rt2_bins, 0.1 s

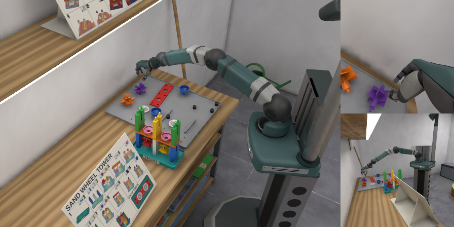R 699 -497 129, 16 -13 -98, 76 -62 20, 15, tips 15 24 124, 15 65 126, 6 43 74. Base. Camera 439 1171 1332, 4 -75 -66, -100 -8 3

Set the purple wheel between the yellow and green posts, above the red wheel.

0 128 128 122 128 128 128 230 128 128 128 128 130 129 127 128 128 128 128 128
